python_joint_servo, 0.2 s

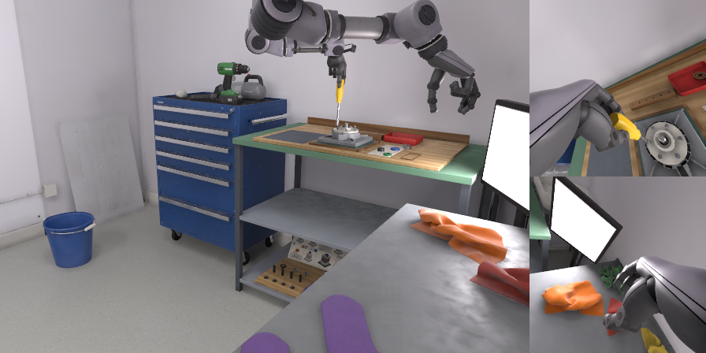R joints -21 28 114 11 -56 26, 380 -401 1121, 0 0 -100, 98 -17 0, 53, tips 15 13 124, 24 81 125, 5 81 126, -11 40 66, -27 38 59. L joints -9 17 102 -17 -75 69, 398 449 1111, 3 -1 -100, -48 -88 -1, 21, tips 15 -25 124, 22 -61 125, 5 -61 124, -12 -43 55, -28 -40 51. Torso joints 795. Base. Camera -215 -1330 1243, 15 95 -29, 99 -16 1
right.servo_j([-0.373, 0.492, 1.998, 0.192, -0.984, 0.453])
right.gripper.move(0.053)
right.move_thumb(0.015, 0.013, 0.124)
right.move_index(0.024, 0.081, 0.125)
right.move_middle(0.005, 0.081, 0.126)
right.move_ring(-0.011, 0.040, 0.066)
right.move_little(-0.027, 0.038, 0.059)
left.servo_j([-0.162, 0.298, 1.775, -0.299, -1.311, 1.210])
left.gripper.move(0.021)
left.move_thumb(0.015, -0.025, 0.124)
left.move_index(0.022, -0.061, 0.125)
left.move_middle(0.005, -0.061, 0.124)
left.move_ring(-0.012, -0.043, 0.055)
left.move_little(-0.028, -0.040, 0.051)
torso.move(0.795)
base.move(0.000, 0.000, 0.000)

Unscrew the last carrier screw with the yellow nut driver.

right.servo_j([-0.372, 0.488, 1.997, 0.188, -0.985, 0.451])
right.move_thumb(0.015, 0.012, 0.124)
left.servo_j([-0.300, 0.491, 1.861, 0.035, -1.008, 0.823])
left.gripper.move(0.006)
left.move_thumb(0.020, -0.063, 0.108)
left.move_index(0.021, -0.041, 0.117)
left.move_middle(0.005, -0.041, 0.113)
left.move_little(-0.027, -0.040, 0.051)
